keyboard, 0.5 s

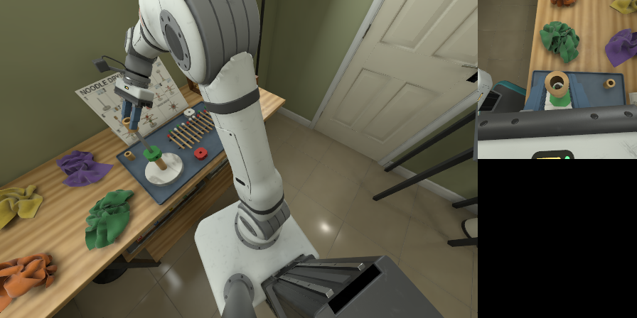R -351 364 377, -37 74 -56, -83 0 55, 31. Base. Camera 673, 0 84 55, 100 0 0

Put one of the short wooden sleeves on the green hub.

> f9 x30
